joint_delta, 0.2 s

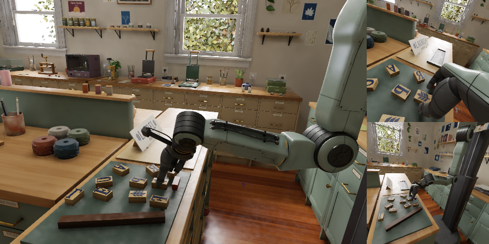R joints -14 -4 106 -40 -92 103, 522 -31 911, 33 1 -94, 4 -100 0, 28, tips 20 24 149, 20 89 150, 8 52 90, -14 49 80. Torso joints 779. Base. Camera 331 595 1305, 20 -93 -31, -97 -22 4

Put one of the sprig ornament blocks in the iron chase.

R502504470501522515495t500504500i500496500m500500500r500500500 B500500500
